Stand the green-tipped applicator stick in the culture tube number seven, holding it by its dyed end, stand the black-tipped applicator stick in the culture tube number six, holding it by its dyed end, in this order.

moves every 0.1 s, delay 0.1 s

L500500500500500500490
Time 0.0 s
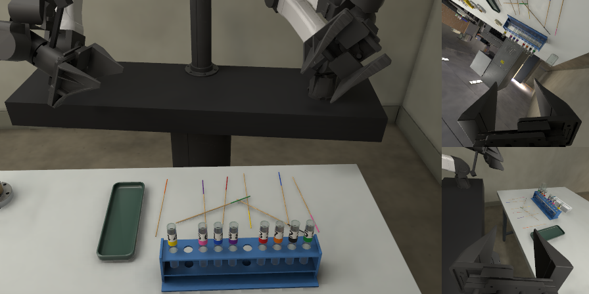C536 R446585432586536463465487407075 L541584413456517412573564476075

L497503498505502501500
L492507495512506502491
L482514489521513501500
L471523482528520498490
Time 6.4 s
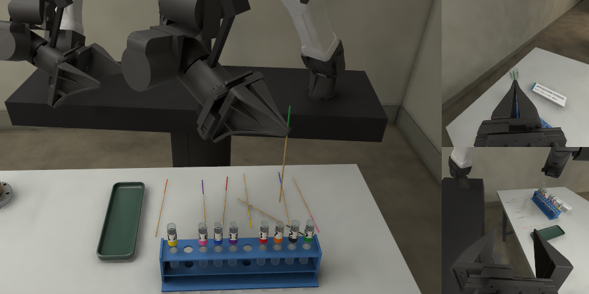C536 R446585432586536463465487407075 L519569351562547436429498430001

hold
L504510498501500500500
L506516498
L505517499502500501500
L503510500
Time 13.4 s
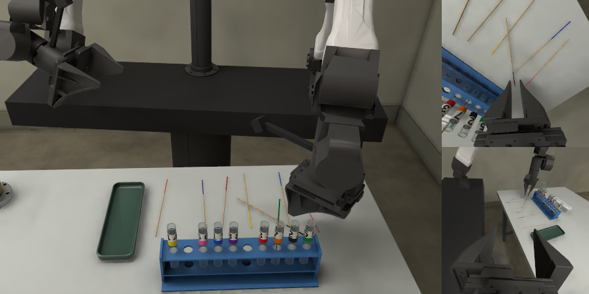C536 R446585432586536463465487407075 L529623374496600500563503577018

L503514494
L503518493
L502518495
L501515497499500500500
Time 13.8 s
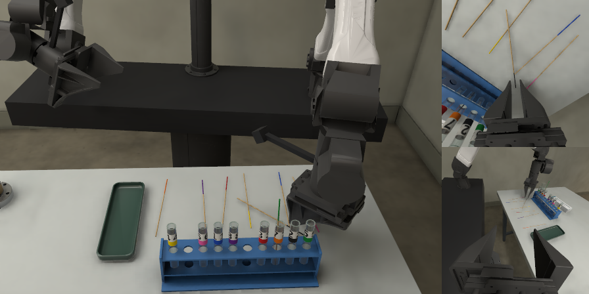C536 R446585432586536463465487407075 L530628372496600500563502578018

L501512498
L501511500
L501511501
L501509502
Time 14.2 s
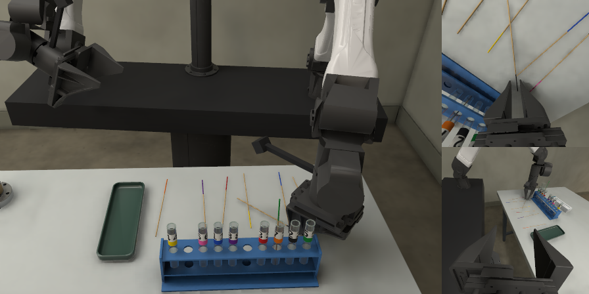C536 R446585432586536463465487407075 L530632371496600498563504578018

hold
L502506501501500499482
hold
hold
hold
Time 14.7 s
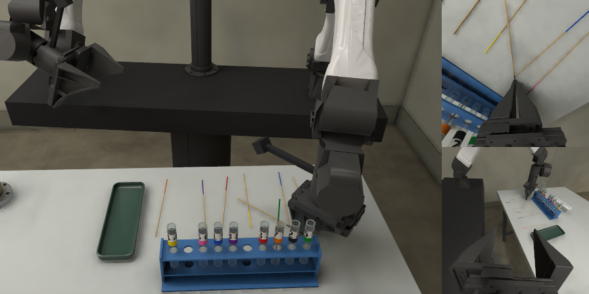C536 R446585432586536463465487407075 L530632372497600499563503577001

L500505499
L501496499
L501485499
L500477498
L500474497
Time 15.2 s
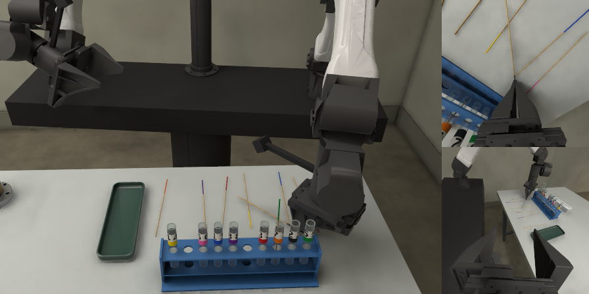C536 R446585432586536463465487407075 L530630372497600500563502578001

L500481496
hold
hold
L501497499
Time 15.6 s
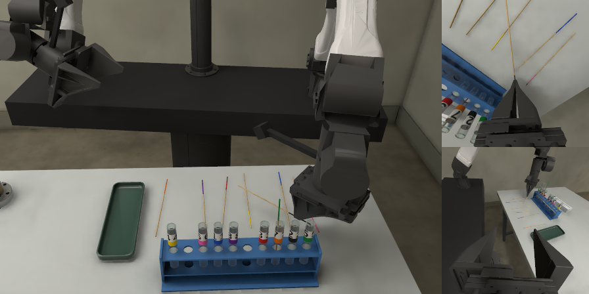C536 R446585432586536463465487407075 L530624371497600500563502578001

L501495499
L500486498496500501500
L499473496492501502500
L496455492486503502500
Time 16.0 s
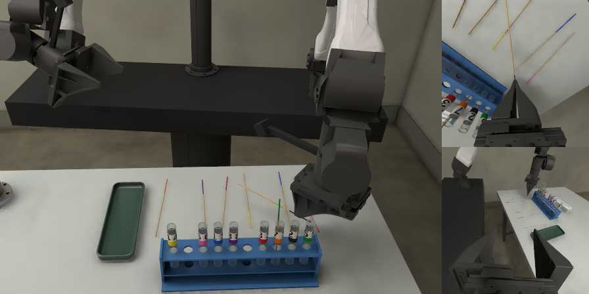C536 R446585432586536463465487407075 L530619371495600495563507577001

L493443487480505502500
L486437482472511501500
L478438480465517498500
L472441478461522495500
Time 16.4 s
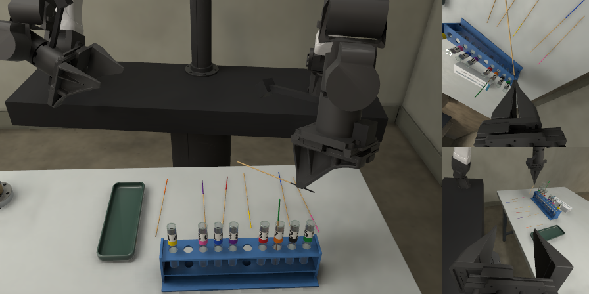C536 R446585432586536463465487407075 L524596363491591460573533560001

L470444478460523493500
L470447479459522491500
L469449483458520489500
L466452486456518486500
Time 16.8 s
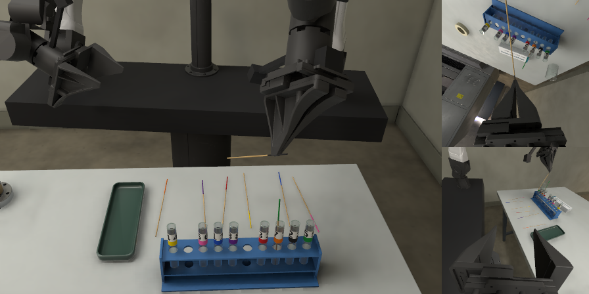C536 R446585432586536463465487407075 L512575355480559422589545511001

L463457488456515484500
L463469489458511483500
L465479490461507482500
L472493494469503484500
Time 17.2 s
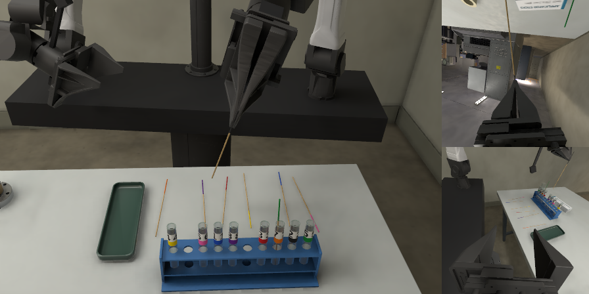C536 R446585432586536463465487407075 L497562351473511404595519476001

L480504497479501488500
L487510499489500492500
L493511499495500495500
L497510499
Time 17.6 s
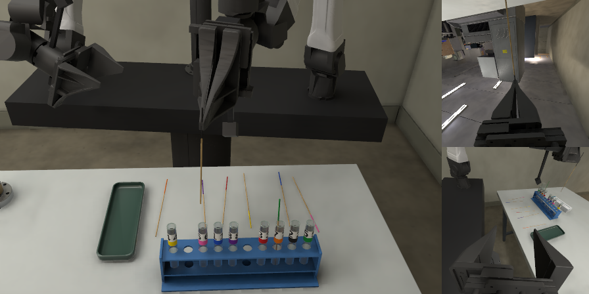C536 R446585432586536463465487407075 L491564350473495404596502473001

L498509499500500498500
hold
hold
hold
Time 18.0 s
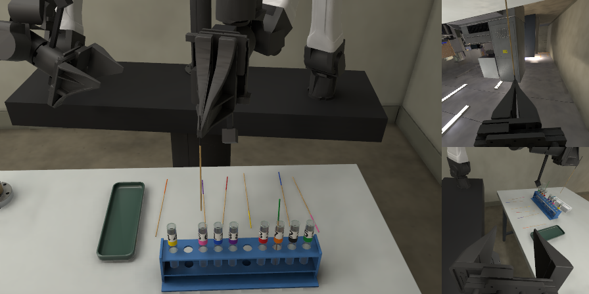C536 R446585432586536463465487407075 L491565349473495404596501473001

L499508502
L499513503501500499500
L500516502502500499500
L501514500
L499513501
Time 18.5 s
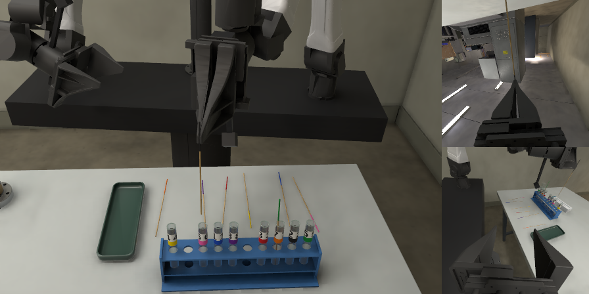C536 R446585432586536463465487407075 L491569350473497404596501473001

L499515501
L501522500
L500530501
L501536500501500500500
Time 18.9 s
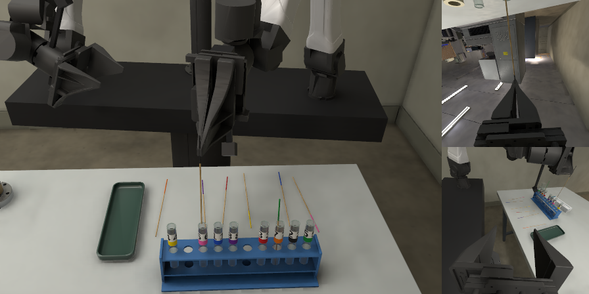C536 R446585432586536463465487407075 L491576350473497404596501473001

L500539501
L499539501
L499537501
L501530500
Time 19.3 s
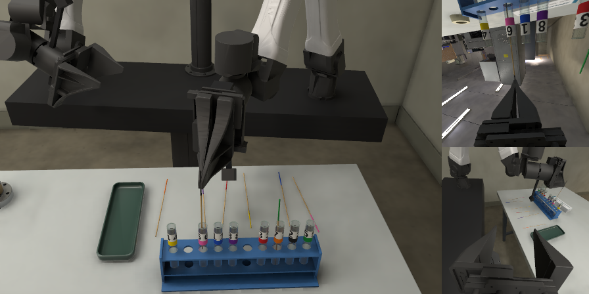C536 R446585432586536463465487407075 L490589351472497404596501472001

L501522500
L500515500
L501511500
hold
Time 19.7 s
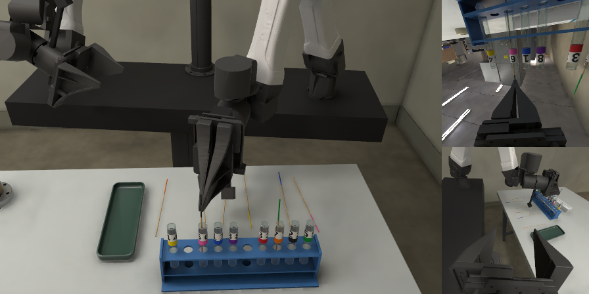C536 R446585432586536463465487407075 L491598350473497404596501473001

hold
L501504500501500499517
L502502501
L503499509
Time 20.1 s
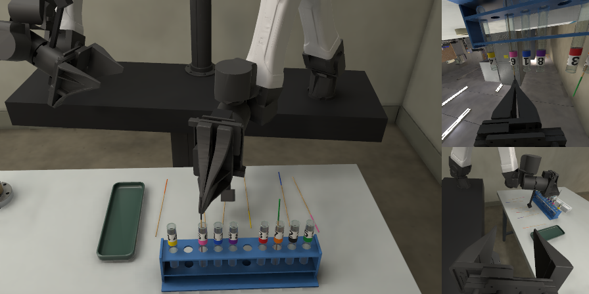C536 R446585432586536463465487407075 L491598350473496404596501473005

L506493519
L509483529
L509475535
L508474537499500501500
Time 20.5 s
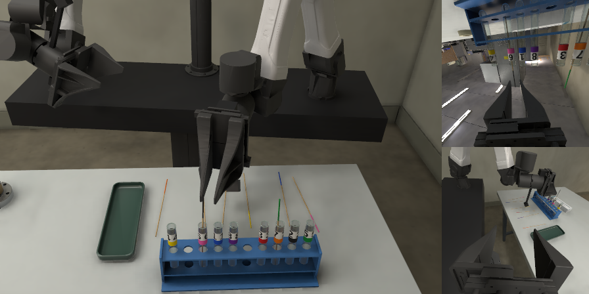C536 R446585432586536463465487407075 L493594359473498404596501473018

L509478534
L508485527
L506489520
L504493513
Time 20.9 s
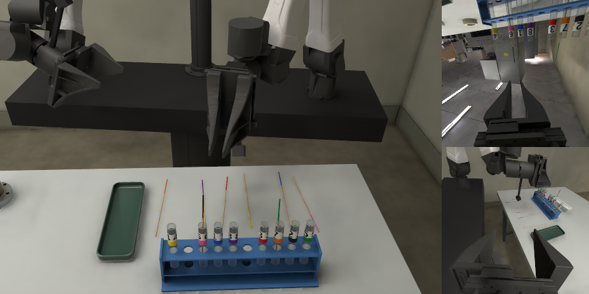C536 R446585432586536463465487407075 L496586371473497404596502473018

L502495510
L501496507
L501496504
hold
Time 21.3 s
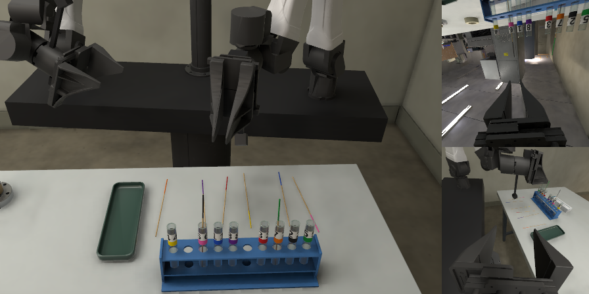C536 R446585432586536463465487407075 L497584374473497404596502473018

hold
hold
hold
hold
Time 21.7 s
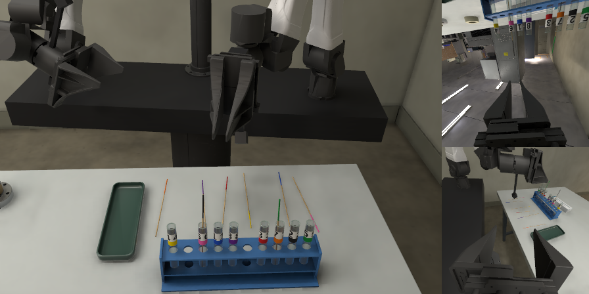C536 R446585432586536463465487407075 L497583374473497404596502473018

hold
hold
hold
hold
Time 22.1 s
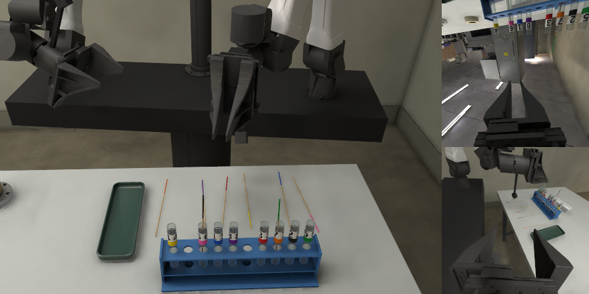C536 R446585432586536463465487407075 L497583374473497404596502473018

hold
hold
hold
hold
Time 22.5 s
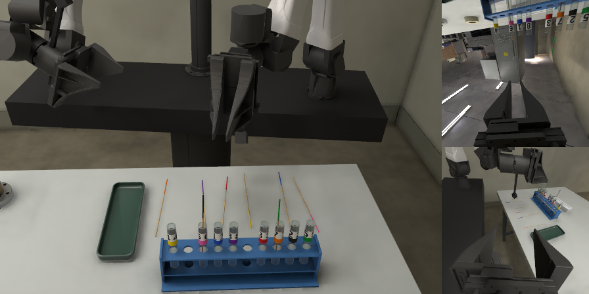C536 R446585432586536463465487407075 L497583374473497404596502473018

done
